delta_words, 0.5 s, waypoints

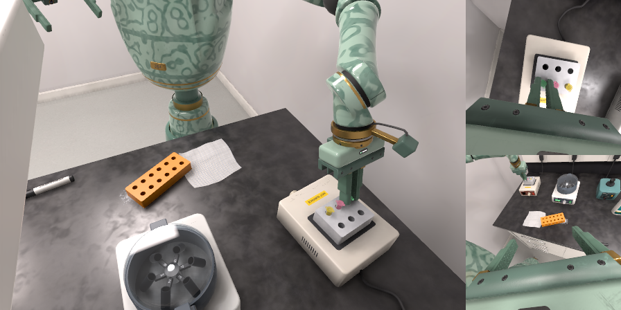R -365 206 673, 61 62 -50, -62 -2 -78, 110. L 216 433 336, 14 96 -26, -88 0 -48, 12. Camera 540, -1 69 72, 100 2 0

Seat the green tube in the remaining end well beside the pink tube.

R right 0 L down 1 away 1 tipaway 0 open 15
